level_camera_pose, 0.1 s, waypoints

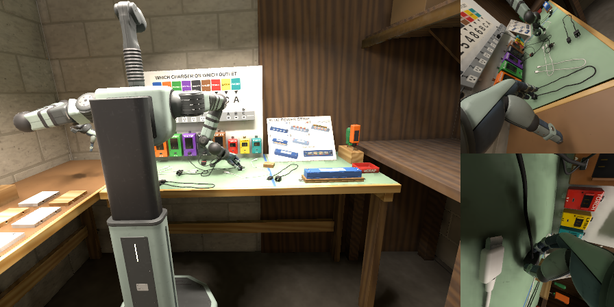R 33 430 1300, 67 72 -15, 21 0 98, 18, tips 14 25 104, 21 56 105, 8 56 105, -8 34 53. L -741 273 1273, 1 100 0, -92 1 -38, 81, tips 13 10 103, 18 -89 104, 3 -90 105, -11 -90 102. Base. Camera 447, -1 25 97, 100 5 0
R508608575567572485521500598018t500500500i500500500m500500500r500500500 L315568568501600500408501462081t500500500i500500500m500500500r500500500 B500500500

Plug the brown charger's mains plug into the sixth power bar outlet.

R509602575567573485521501598004t504533483i496482493m496481491r500500498 B501500501
